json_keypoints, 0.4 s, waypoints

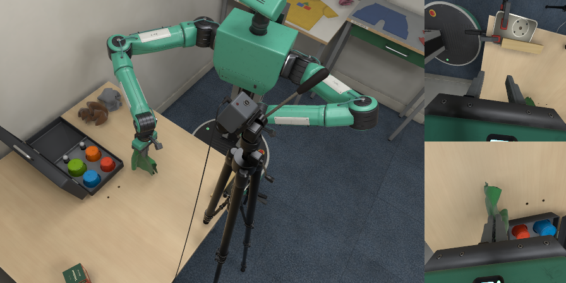R 640 -238 172, 8 -2 -100, 98 -16 9, 3. L 413 128 246, 2 -18 -98, 99 -12 4, 43. Base. Camera 1292 260 1418, -56 -17 -81, -43 90 11
{"right": {"points": [630.3, -235.2, 291.2, 629.1, -236.2, 170.6, 651.7, -239.9, 172.6]}, "left": {"points": [410.4, 149.0, 363.6, 444.3, 124.0, 246.9, 381.7, 131.9, 244.1]}, "base": [0.0, 0.0, 0.000]}

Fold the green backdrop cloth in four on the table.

{"right": {"points": [631.5, -225.8, 283.2, 629.0, -226.1, 162.6, 653.1, -230.1, 164.6]}, "left": {"points": [410.1, 148.7, 363.8, 444.1, 123.6, 247.1, 381.4, 131.5, 244.3]}, "base": [-0.2, 0.2, 0.000]}
